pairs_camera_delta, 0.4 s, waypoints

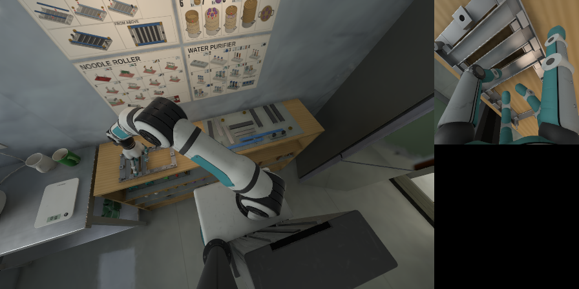R -444 81 851, -4 52 85, 95 -25 20, 37, tips 0 -28 147, 100 -32 140, 15 21 146, -16 21 146, -90 -32 145. Base. Camera 1631, 0 -51 -86

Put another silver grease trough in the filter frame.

position x=+27 y=-4 z=-36 rotation rx=+1.2 ry=-9.4 rz=-20.0 grip=+1 thumb thumb_x=+0 thumb_y=+0 thumb_z=+0 index index_x=+12 index_y=-4 index_z=-10 middle middle_x=+1 middle_y=+1 middle_z=+0 ring ring_x=+0 ring_y=+0 ring_z=+0 little little_x=-22 little_y=-4 little_z=-14 | base forward=+0 left=+0 turn_left=-0.1
